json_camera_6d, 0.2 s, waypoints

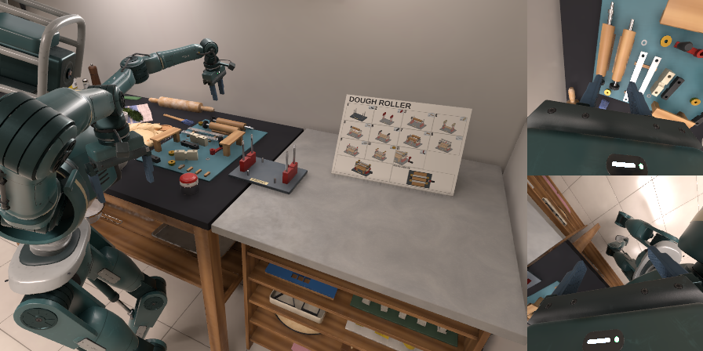R -323 26 797, 0 85 52, -70 37 -61, 110. L -198 -356 1490, 10 74 67, -44 64 -63, 45. Base. Camera 1573, 0 -85 -52
{"right": {"position": [-0.323, 0.026, 0.797], "rotation": [0.712, 0.365, -0.599, -0.702, 0.369, -0.609], "gripper": 0.110}, "left": {"position": [-0.198, -0.356, 1.490], "rotation": [0.893, 0.234, -0.384, -0.440, 0.636, -0.634], "gripper": 0.045}, "base": [0.000, 0.000, 0.000]}

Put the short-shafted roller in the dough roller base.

{"right": {"position": [-0.323, 0.026, 0.797], "rotation": [0.712, 0.365, -0.599, -0.702, 0.369, -0.609], "gripper": 0.110}, "left": {"position": [-0.193, -0.342, 1.502], "rotation": [0.891, 0.239, -0.386, -0.444, 0.637, -0.630], "gripper": 0.045}, "base": [0.000, 0.000, 0.000]}
